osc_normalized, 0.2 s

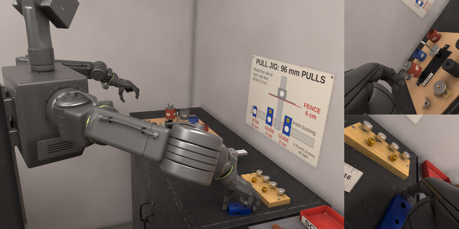R 472 -380 17, 0 0 -100, 84 -54 0, 71, tips 13 -3 105, 20 79 107, 5 82 105, -9 33 56, -18 33 50. L 512 379 161, 32 12 -94, -90 36 -26, 53, tips 12 -6 104, 20 -72 105, 5 -72 106, -8 -34 56, -18 -33 50. Base. Camera -132 -866 561, 55 77 -33, 81 -58 2

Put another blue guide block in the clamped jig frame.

[-0.003, 0.002, -0.002, 0.000, 0.000, 0.000, -0.52, 0.001, 0.069, 0.007, -0.003, -0.004, 0.002, 0.000, -0.033, 0.000, 0.000, 0.006, -0.011, 0.004, 0.004, -0.008, 0.000, 0.000, 0.000, 0.000, 0.000, 0.000, -0.33, 0.000, 0.000, 0.000, 0.000, 0.000, 0.000, 0.000, 0.000, 0.000, 0.000, 0.000, 0.000, 0.000, 0.000, 0.000, 0.000, 0.000, 0.000]
